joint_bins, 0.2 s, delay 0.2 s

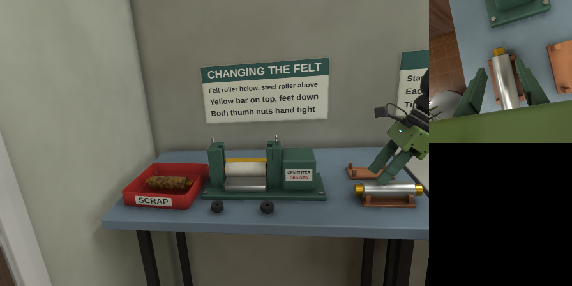R joints 19 40 123 76 33 32, 749 -97 63, 28 47 -84, 86 -51 -1, 52. Torso joints 594. Base. Camera 246 452 411, 90 -30 -33, -34 -93 -9

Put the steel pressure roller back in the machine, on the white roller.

128 133 129 137 127 117 128 128 128 128 128
